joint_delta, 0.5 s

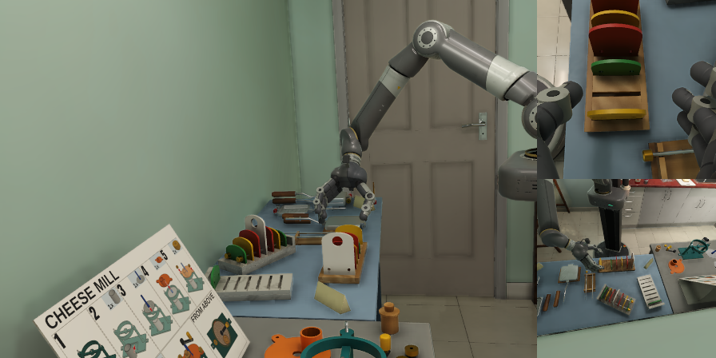R joints 13 50 10 94 22 71 -69, 594 142 958, -17 70 -69, 97 26 2, 96, tips 0 -59 176, 30 73 178, 0 61 178, -30 73 178. Torso joints 839. Base. Camera -89 1503 1395, 56 -80 -20, -83 -56 -8

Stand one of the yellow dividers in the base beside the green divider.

R508527498481468516474500t500500500i500500500m500500500r500500500 B500500500
